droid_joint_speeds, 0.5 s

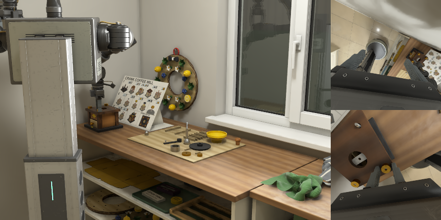R joints 87 3 -121 70 -60 7 49, 572 -88 131, 0 0 -100, -94 -34 0, 33. L joints 155 38 -127 117 -78 47 -150, 409 308 563, -1 0 -100, 79 -61 -1, 110. Torso joints 876. Base. Camera -1752 -443 666, 97 -1 -23, -1 -100 -1

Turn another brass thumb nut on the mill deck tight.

[0.09, -0.05, -0.21, 0.04, 0.18, 0.12, -2.01, 0.70, 0.00, 0.00, 0.00, 0.00, 0.00, 0.00, 0.00, 0.00, -0.001, 0.000, 0.000, 0.000]
